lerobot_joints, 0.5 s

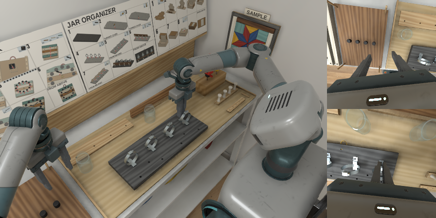R joints 94 47 -91 114 -87 91 -113, 550 -231 77, 0 0 -100, 0 -100 0, 8. L joints 102 57 -85 105 100 -103 64, 564 355 185, 0 0 -100, 26 -97 0, 77. Torso joints 613. Base. Camera 13 413 887, 52 -51 -68, -70 -71 0
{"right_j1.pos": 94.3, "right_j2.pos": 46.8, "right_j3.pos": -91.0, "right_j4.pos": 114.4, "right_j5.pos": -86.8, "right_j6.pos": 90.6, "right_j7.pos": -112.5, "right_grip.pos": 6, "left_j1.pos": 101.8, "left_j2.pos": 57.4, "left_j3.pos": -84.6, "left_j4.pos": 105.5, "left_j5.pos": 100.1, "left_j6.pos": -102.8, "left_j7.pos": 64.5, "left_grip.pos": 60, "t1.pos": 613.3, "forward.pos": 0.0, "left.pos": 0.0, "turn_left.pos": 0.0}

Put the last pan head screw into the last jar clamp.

{"right_j1.pos": 93.6, "right_j2.pos": 46.8, "right_j3.pos": -91.3, "right_j4.pos": 114.5, "right_j5.pos": -87.6, "right_j6.pos": 90.1, "right_j7.pos": -112.4, "right_grip.pos": 0, "left_j1.pos": 101.8, "left_j2.pos": 57.4, "left_j3.pos": -84.6, "left_j4.pos": 105.4, "left_j5.pos": 100.1, "left_j6.pos": -102.7, "left_j7.pos": 64.5, "left_grip.pos": 60, "t1.pos": 613.3, "forward.pos": 0.0, "left.pos": 0.0, "turn_left.pos": 0.0}
